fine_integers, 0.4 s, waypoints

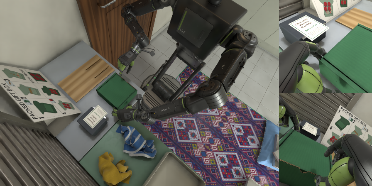R 433 -167 127, 46 14 -88, 89 0 46, 29, tips 15 16 124, 15 77 125, 6 43 74, -9 41 66, -21 39 60. L 576 -27 61, -29 -51 -81, -90 44 4, 76, tips 15 -1 124, 24 -92 125, 6 -92 125, -10 -40 66, -21 -39 60. Base. Camera 732 170 872, -34 -22 -91, -71 69 10
43269,-16683,12659,19695,20369,6266,2880,1548,1645,12431,1501,7740,12504,600,4311,7383,-948,4066,6576,-2131,3903,5975,57587,-2689,6094,13710,-21657,3882,7623,1518,-101,12404,2396,-9214,12548,628,-9235,12511,-990,-4022,6593,-2101,-3937,5973,0,0,0

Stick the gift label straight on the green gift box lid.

43267,-16676,12665,19699,20361,6271,9388,1464,-1229,12233,2270,10319,12468,568,10378,12533,-950,4069,6522,-2113,3912,5979,57556,-2689,6061,13696,-21663,3876,7589,1528,-129,12451,2407,-9048,12572,651,-9246,12530,-993,-4023,6552,-2075,-3940,5982,3,-3,0
